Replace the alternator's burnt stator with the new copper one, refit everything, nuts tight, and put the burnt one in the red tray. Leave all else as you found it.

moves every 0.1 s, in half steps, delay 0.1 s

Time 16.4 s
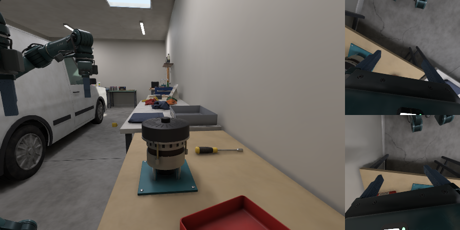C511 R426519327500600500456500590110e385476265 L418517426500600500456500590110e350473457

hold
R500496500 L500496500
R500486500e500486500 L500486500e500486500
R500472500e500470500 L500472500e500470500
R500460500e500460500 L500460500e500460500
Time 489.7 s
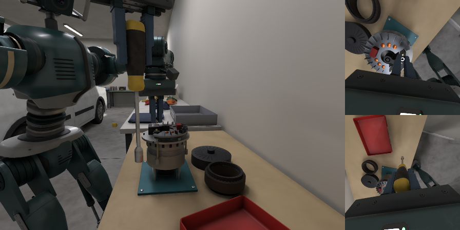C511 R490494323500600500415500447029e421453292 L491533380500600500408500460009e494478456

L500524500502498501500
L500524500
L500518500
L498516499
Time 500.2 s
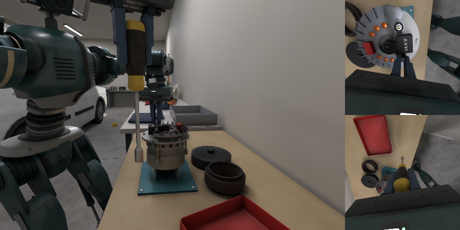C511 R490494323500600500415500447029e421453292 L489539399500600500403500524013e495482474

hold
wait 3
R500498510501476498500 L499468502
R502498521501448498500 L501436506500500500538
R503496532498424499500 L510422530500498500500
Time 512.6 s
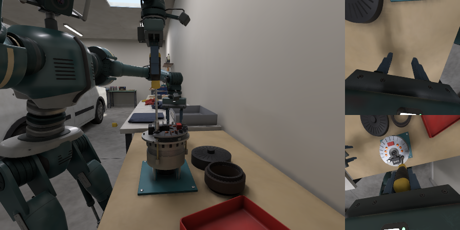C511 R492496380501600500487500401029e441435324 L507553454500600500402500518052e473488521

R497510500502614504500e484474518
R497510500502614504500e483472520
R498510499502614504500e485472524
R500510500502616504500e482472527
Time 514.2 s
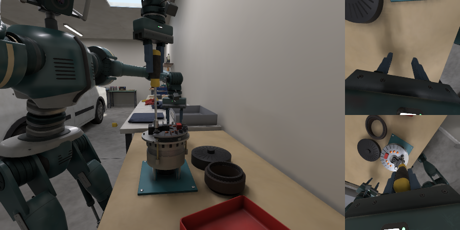C511 R491495380500600501460501408029e440434324 L507553454500600500402500518052e473488521

R500502500500388497500e517526488
R500502500500388497500
R499500502501388498500
R500500500501388498500
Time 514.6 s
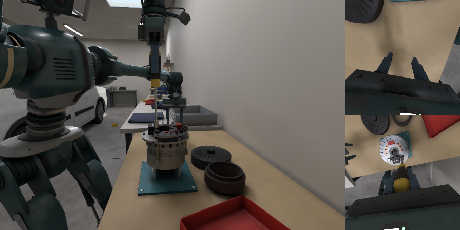C511 R491495381499600500542501409029e444441321 L507553454500600500402500518052e473488521

R501500498500388497500e513524492
R500500500500386497500
R499500502500388500500
R502500501500388500500e512522497
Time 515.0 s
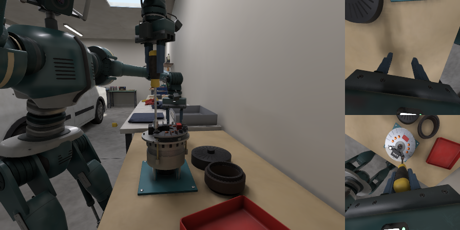C511 R491495381500600500592500460029e447446319 L507553454500600500402500518052e473488521

R502500501501388498500
R499500502500386497500
R500502500500388497500
R502500501500388500500e508518499
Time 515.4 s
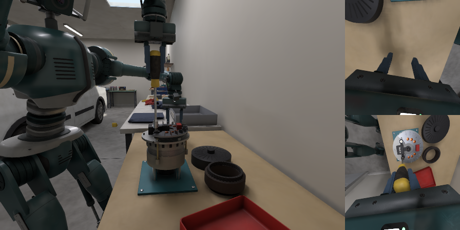C511 R491495381501600499591500542029e449452319 L507553454500600500402500518052e473488521

R502500501500388500500
R500500503501386498500
R500500500501388498500
R500500500498386499500e506516499
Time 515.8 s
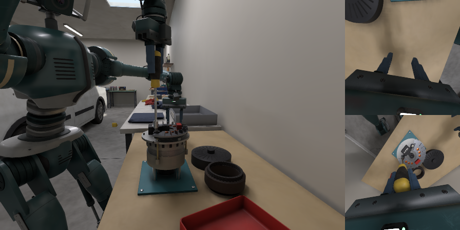C511 R492495381501600500530500595029e451456318 L507553454500600500402500518052e473488521

R500500500498386499500
R500500503501396498500
R502508501501434498500
R500514500500476500500
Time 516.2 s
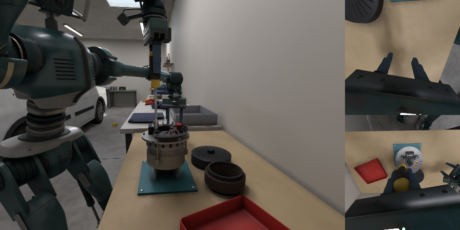C511 R492496381501600500452500588029e453460318 L507553454500600500402500518052e473489521

hold
R500508500
hold
hold
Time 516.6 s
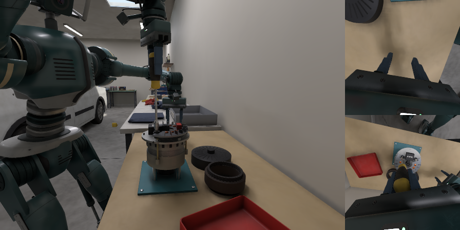C511 R492496381501600500451500587029e453460318 L507553454500600500402500518052e473489521

R498508499499548502500
R498508499499594502500e494482501
R498510499500612503500e491478498
R498510499500616503500
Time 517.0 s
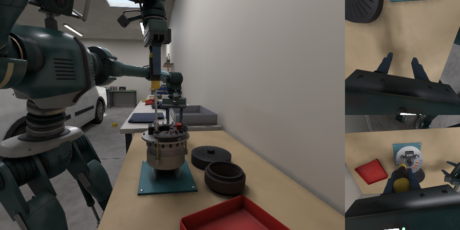C511 R492496381502600500502500600029e452457318 L507553454500600500402500518052e473488521

R498510499499614504500
R498510499499614504500
R498510499499616504500
R498510499500616503500e490478503
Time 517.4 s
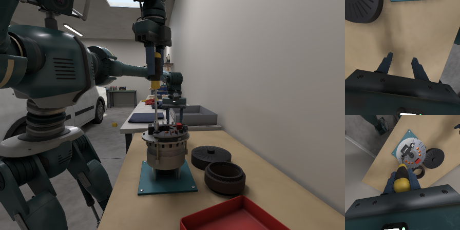C511 R492496381501600499568500573029e450453318 L507553454500600500402500518052e473488521

R498510499499614504500e489476504
R498510499499616504500e491478506
R498510499499614504500e492482504
R497510500500616503500e490480503
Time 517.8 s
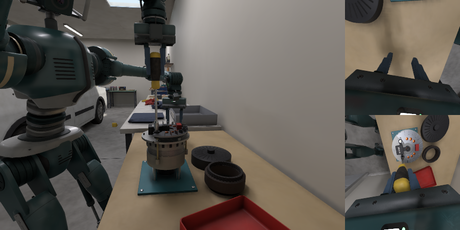C511 R492496381501600499600499499029e448448319 L507553454500600500402500518052e473488521

R497510500500616503500e489478504
R498510499501616506500e488478506
R498510499501614506500
R497510500499616504500
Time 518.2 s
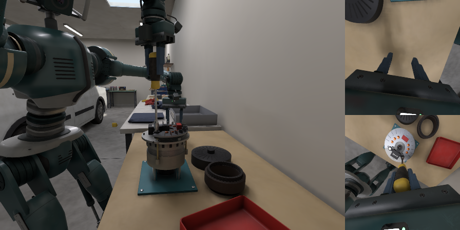C511 R492497381500600500566500425029e445443320 L507553454500600500402500518052e473489521

R497510500499616504500
R498510499500616503500
R498510499502616504500e485472514
R500510500501614506500e484470518
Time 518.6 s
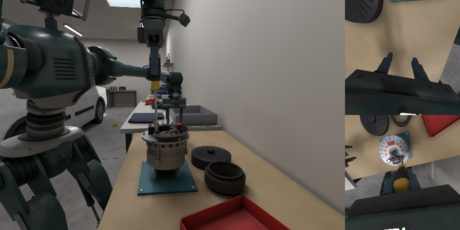C511 R491497380501600501478501403029e442437322 L507553454500600500402500518052e473489521

R500510500499616504500
R498510499499614504500
R498510499500614503500
R498510499500614503500
